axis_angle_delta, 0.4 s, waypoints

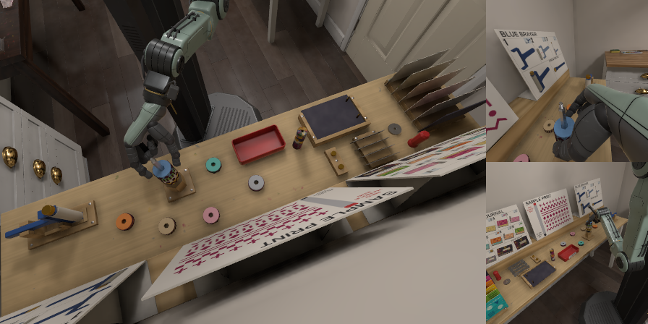R 80 -496 159, 39 -51 -77, -79 -61 0, 37, tips 20 17 149, 19 94 150, 8 54 78, -14 51 69. Base. Camera 359 -653 740, -12 34 -93, 97 22 -4

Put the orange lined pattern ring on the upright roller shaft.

position: -0.5 0.6 0.3; rotation: -0.88 -0.39 -0.26 0.1; gripper: 4.4; thumb: 0.0 -0.5 0.0; index: 0.0 0.5 0.0; middle: 0.0 -0.1 1.0; ring: 0.0 -0.3 0.9
base: 0.0 0.0 0.0
